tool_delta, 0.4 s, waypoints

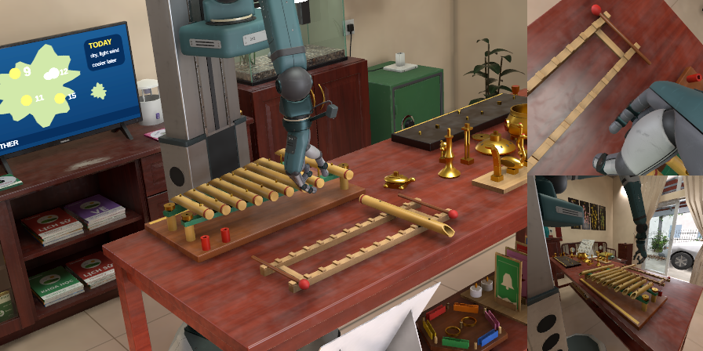R 64 626 1573, 48 80 36, -64 60 -47, 18, tips 15 23 124, 15 70 125, 7 43 74. Base. Camera 1551, -4 36 93, 100 10 0

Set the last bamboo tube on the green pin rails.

R585391593500500500501t500500500i500499500m500500500 B500500500
